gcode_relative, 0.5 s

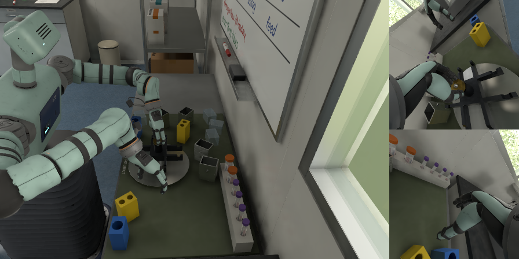R 515 -309 201, 0 0 -100, 82 -57 0, 73, tips 12 -4 105, 17 82 106, 4 82 105. L 517 -55 150, 0 0 -100, -41 91 0, 24, tips 12 -22 104, 18 -58 105, 3 -58 105. Base. Camera 582 -836 801, 7 79 -61, 100 -6 4

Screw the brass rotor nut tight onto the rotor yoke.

T1 G91 G1 X0.4 Y0.2 Z-0.1 A0.0 B0.0 C0.0 S73.7
T2 G91 G1 X0.0 Y0.1 Z-0.5 A-0.2 B0.4 C-15.2 S8.1
T2 M100 (index) -0.5 1.4 -0.4
T2 M100 (middle) 0.1 1.2 0.2
